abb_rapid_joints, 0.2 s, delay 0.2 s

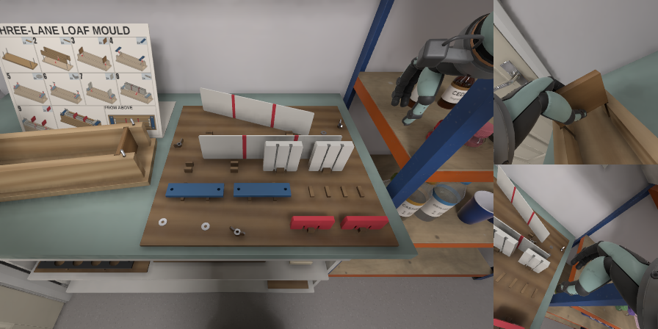R joints 101 89 -63 126 114 -104 104, 465 -254 252, 1 0 -100, 98 -18 1, 36, tips 12 15 104, 18 64 105, 3 64 105. L joints 58 96 -60 79 76 -83 142, 504 693 113, 35 17 -92, 17 -98 -12, 7, tips 13 -30 104, 17 -49 106, 3 -50 105. Torso joints 210. Base. Head 0 40. Camera 164 1 467, 65 0 -76, 0 -100 0
T_ROB_R: MoveAbsJ [101.0,89.3,-62.7,126.0,113.9,-104.0,104.3], vmax, fine, tool0;
T_ROB_R: g_MoveTo 36.4;
T_ROB_R: Set_thumb [12.5,14.7,104.2];
T_ROB_R: Set_index [18.3,63.6,105.4];
T_ROB_R: Set_middle [3.4,63.8,105.1];
T_ROB_L: MoveAbsJ [58.0,96.1,-59.7,78.6,76.2,-83.2,141.7], vmax, fine, tool0;
T_ROB_L: g_MoveTo 7.4;
T_ROB_L: Set_thumb [12.5,-29.7,104.2];
T_ROB_L: Set_index [17.2,-49.4,105.9];
T_ROB_L: Set_middle [2.5,-50.0,105.0];
Set_torso [209.7];
Set_base [0.0,0.0,0.0];
Set_head [0.0,40.1];

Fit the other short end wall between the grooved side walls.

T_ROB_R: g_MoveTo 36.5;
T_ROB_R: Set_thumb [12.4,14.8,104.2];
T_ROB_R: Set_middle [3.4,63.9,105.1];
T_ROB_L: MoveAbsJ [57.1,95.5,-60.0,78.4,75.2,-82.2,142.5], vmax, fine, tool0;
T_ROB_L: g_MoveTo 0.0;
T_ROB_L: Set_thumb [13.8,-41.4,100.4];
T_ROB_L: Set_index [16.9,-40.1,102.6];
T_ROB_L: Set_middle [3.0,-45.2,103.0];
Set_base [0.0,-0.1,0.0];
Set_head [-0.1,40.0];
